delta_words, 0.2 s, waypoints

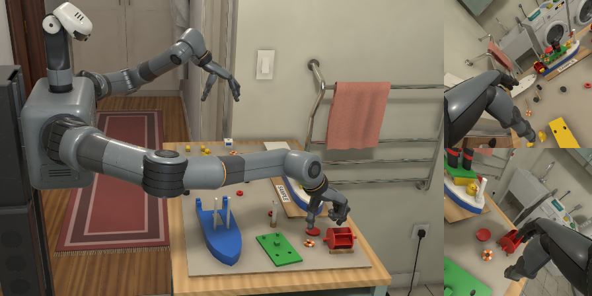R 309 729 1107, 0 100 -1, 91 1 42, 70, tips 16 3 124, 27 90 125, 6 90 125, -13 40 66. L 16 564 1622, 0 100 0, -98 0 -18, 96, tips 17 13 122, 29 -106 123, 6 -107 125, -18 -107 121. Base. Camera 1711, 2 42 91, 100 -4 0

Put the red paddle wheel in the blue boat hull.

R right 31 down 6 away 15 cw 9 tipright 1 open 1t500500500i500500500m500500500r500500499 L right 0 B500500500
